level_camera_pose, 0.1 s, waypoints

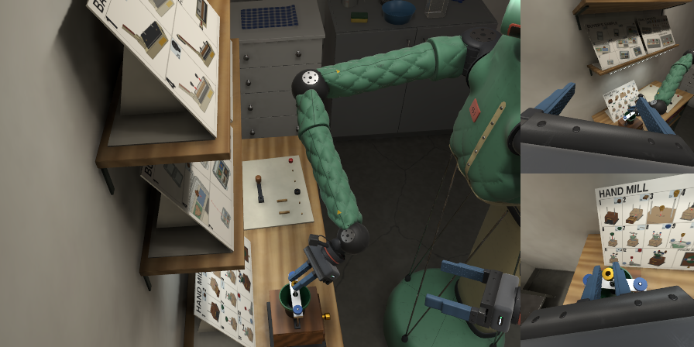R 35 1241 774, -77 58 -28, -34 0 94, 20. L 284 812 496, -87 16 47, 49 35 80, 110. Base. Camera 1495, -4 72 70, 100 5 0
R509810444423558472466500594020 L571703374413516547549535580110 B500500500

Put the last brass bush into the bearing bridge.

R509816444423558473467500594000
